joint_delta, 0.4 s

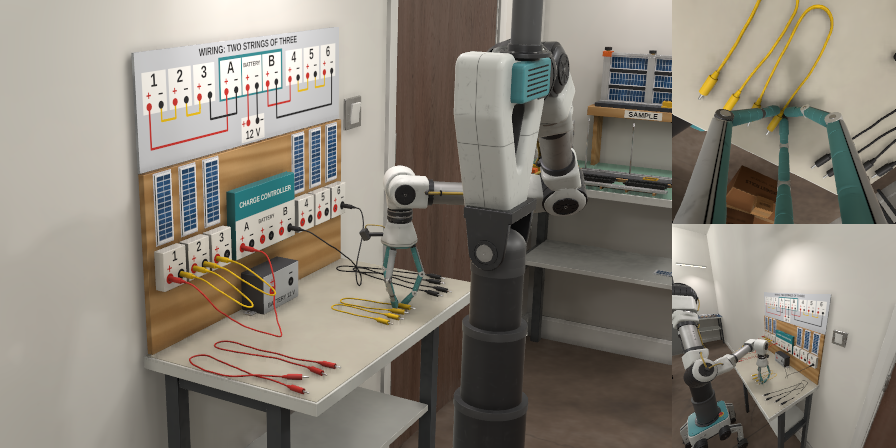R joints -4 43 -21 117 37 -93 119, 376 -335 812, 0 0 -100, 7 -100 0, 10, tips 0 -14 199, 6 3 200, -11 7 199. Torso joints 514. Base. Camera -625 1631 1631, 49 -83 -27, -86 -51 0

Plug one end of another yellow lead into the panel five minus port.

R500500499499501500500490t500509497i489494495m511493496 B500500500
